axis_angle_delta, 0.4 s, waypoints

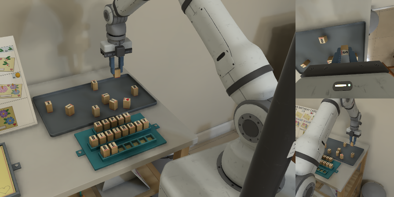R 692 114 90, 0 0 -100, 3 -100 0, 23. Base. Camera -284 480 670, 73 -38 -57, -43 -90 5

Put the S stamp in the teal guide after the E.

position: -10.8 3.8 0.8; rotation: 0.01 0.01 1.00 26.6; gripper: 1.4
base: 0.0 0.0 0.0
